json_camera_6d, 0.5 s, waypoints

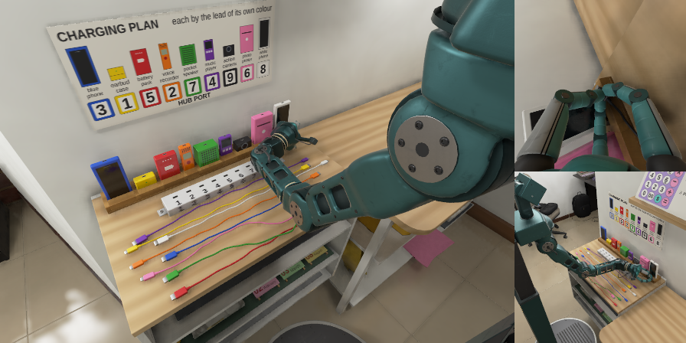R 120 -138 985, 26 -21 94, -59 74 33, 1, tips 0 -1 145, 11 6 151, -11 6 151. Base. Camera 592, 1 -74 -67
{"arm": {"position": [0.120, -0.138, 0.985], "rotation": [0.765, 0.641, -0.067, -0.589, 0.737, 0.331], "gripper": 0.001, "thumb": [0.000, -0.001, 0.145], "index": [0.011, 0.006, 0.151], "middle": [-0.011, 0.006, 0.151]}, "base": [0.000, 0.000, 0.000]}

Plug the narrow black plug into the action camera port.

{"arm": {"position": [0.120, -0.138, 0.982], "rotation": [0.767, 0.638, -0.066, -0.587, 0.740, 0.328], "gripper": 0.020, "thumb": [0.000, 0.008, 0.140], "index": [-0.021, -0.011, 0.125], "middle": [0.021, -0.011, 0.124]}, "base": [0.000, 0.000, 0.000]}
